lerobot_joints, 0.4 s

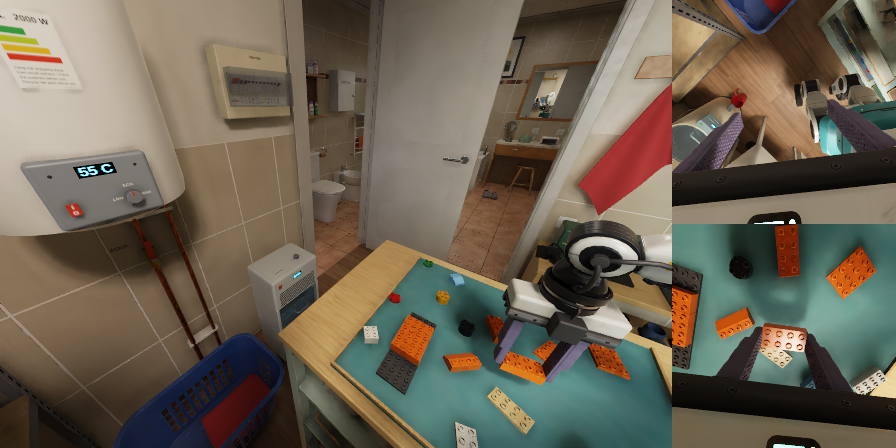R joints 45 110 -53 130 -83 76 70, 268 -439 75, 0 -1 -100, -72 -69 0, 62. L joints 12 121 34 125 -37 103 -132, 232 292 324, 0 0 -100, 0 -100 0, 128. Torso joints 364. Base. Head -20 29. Camera 156 -30 501, 83 -29 -48, -34 -94 0
{"right_j1.pos": 44.8, "right_j2.pos": 110.4, "right_j3.pos": -53.0, "right_j4.pos": 130.2, "right_j5.pos": -83.3, "right_j6.pos": 76.2, "right_j7.pos": 70.3, "right_grip.pos": 49, "left_j1.pos": 11.8, "left_j2.pos": 121.3, "left_j3.pos": 33.9, "left_j4.pos": 125.2, "left_j5.pos": -36.6, "left_j6.pos": 103.1, "left_j7.pos": -131.6, "left_grip.pos": 100, "t1.pos": 364.4, "forward.pos": 0.0, "left.pos": 0.0, "turn_left.pos": 0.0, "pan.pos": -19.6, "tilt.pos": 28.6}

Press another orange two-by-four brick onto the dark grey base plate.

{"right_j1.pos": 45.0, "right_j2.pos": 82.3, "right_j3.pos": -41.7, "right_j4.pos": 131.5, "right_j5.pos": -91.9, "right_j6.pos": 96.3, "right_j7.pos": 99.1, "right_grip.pos": 39, "left_j1.pos": 11.8, "left_j2.pos": 121.1, "left_j3.pos": 33.7, "left_j4.pos": 125.3, "left_j5.pos": -36.7, "left_j6.pos": 103.0, "left_j7.pos": -131.5, "left_grip.pos": 100, "t1.pos": 365.3, "forward.pos": -0.1, "left.pos": 0.0, "turn_left.pos": 0.0, "pan.pos": -19.5, "tilt.pos": 28.6}
